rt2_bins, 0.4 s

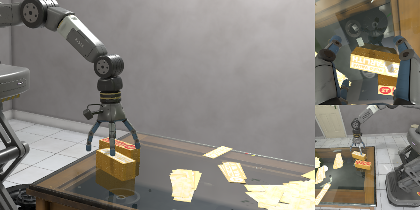R 561 -26 91, 12 -4 -99, -47 88 -9, 126, tips 0 -69 123, 69 0 124, 0 92 111, -69 0 124. Camera 1223 -1218 554, -40 89 -24, 91 42 6

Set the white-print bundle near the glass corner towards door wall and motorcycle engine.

0 123 151 128 128 127 102 0 128 127 128 128 128 128 128 122 131 128 128 128
